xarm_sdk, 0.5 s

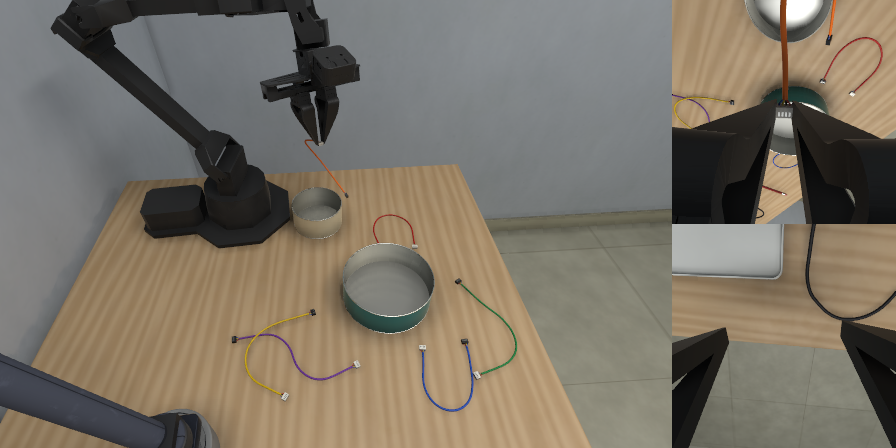R 395 -471 197, -3 -5 -100, -5 100 -5, 66. L 232 383 220, 7 -24 -97, 94 33 -1, 9. Camera 193 -163 564, 8 70 -70, 99 -13 -2
right.set_servo_cartesian([394.6, -471.1, 196.9, -177.1, -1.9, -177.2])
right.set_gripper_position(850)
left.set_servo_cartesian([231.9, 383.4, 220.5, -179.3, 14.6, 109.7])
left.set_gripper_position(114)

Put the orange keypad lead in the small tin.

right.set_servo_cartesian([394.7, -470.9, 197.0, -177.2, -1.9, -177.2])
left.set_servo_cartesian([163.6, 404.1, 218.9, -181.9, 19.0, 99.8])
left.set_gripper_position(0)
